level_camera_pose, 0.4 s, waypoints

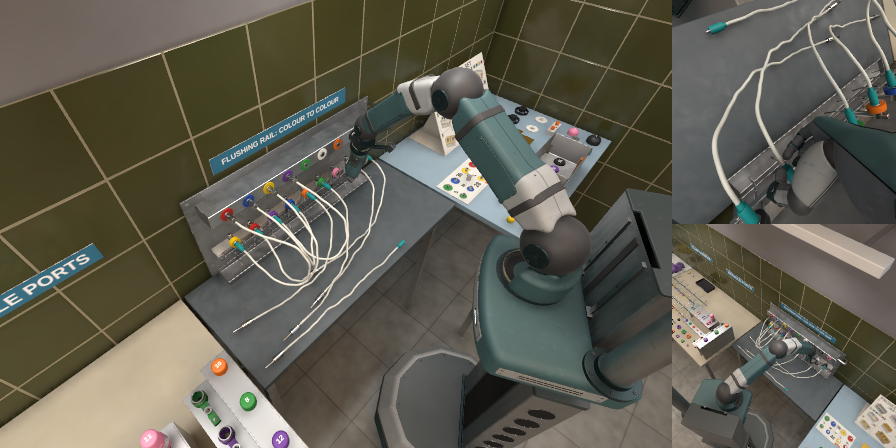R 89 829 980, 20 69 70, -54 67 -51, 7, tips 17 31 106, 18 63 108, 6 43 74. Base. Camera 983, 1 75 66, 100 -1 0
R522707495520569570446567449007t500500500i500500500m500500500 B500500500

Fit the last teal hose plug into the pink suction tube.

R522701486522569569440565453007
